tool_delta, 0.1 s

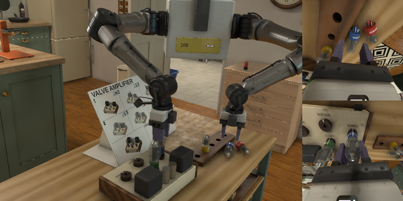R 51 457 907, 1 100 0, 42 0 91, 33. L 342 526 1067, 0 100 0, 95 0 -32, 44. Base. Camera 602, 1 34 94, 100 -4 0

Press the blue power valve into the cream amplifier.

R500500505500500500467 L500500500 B500500500
